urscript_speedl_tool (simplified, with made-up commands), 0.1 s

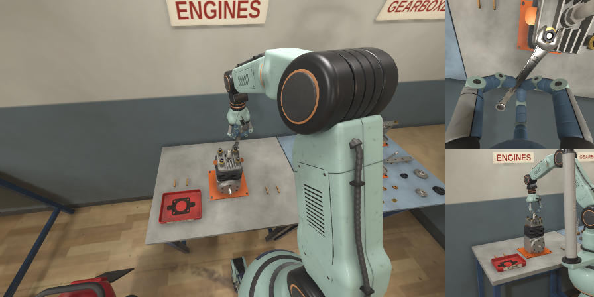R 74 487 490, 10 99 -3, -95 11 30, 7, tips 0 -15 136, 7 8 135, -6 7 135. Base. Head -8 50. Camera 744, 0 77 64, 100 0 0

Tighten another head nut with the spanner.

speedl(in_tool([-0.006, -0.043, 0.011, -0.04, 0.08, 0.65]), a=5)
rq_move(254)
set_thumb([0.000, 0.000, 0.000])
set_index([0.000, 0.000, 0.000])
set_middle([0.000, 0.000, 0.000])
set_base([0.000, 0.000, 0.00])
set_head([0.00, 0.00])
